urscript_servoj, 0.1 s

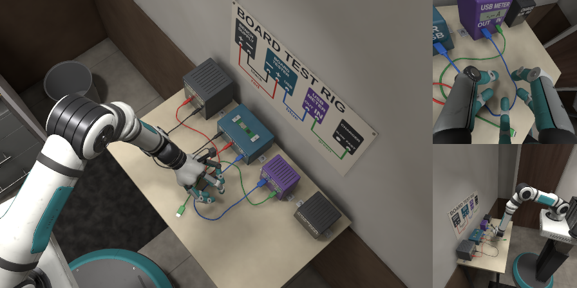R joints -28 64 100 103 -48 86, 578 70 83, 37 -62 -69, -93 -30 -23, 48, tips 0 -32 146, 30 -10 147, 19 26 147, -19 26 147, -30 -10 146. Torso joints 842. Base. Camera 385 -274 1369, 20 33 -92, 85 -53 -1
servoj([-0.4961, 1.1094, 1.7500, 1.7899, -0.8419, 1.5083])
rq_move(177)
set_thumb([0.000, -0.032, 0.146])
set_index([0.030, -0.010, 0.147])
set_middle([0.019, 0.026, 0.147])
set_ring([-0.019, 0.026, 0.147])
set_little([-0.030, -0.010, 0.146])
set_torso([0.842])
set_base([0.000, 0.000, 0.0000])

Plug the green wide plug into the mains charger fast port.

servoj([-0.5102, 1.1328, 1.6402, 2.1000, -0.9156, 1.4262])
set_index([0.031, -0.010, 0.147])
set_base([0.000, 0.000, -0.0001])
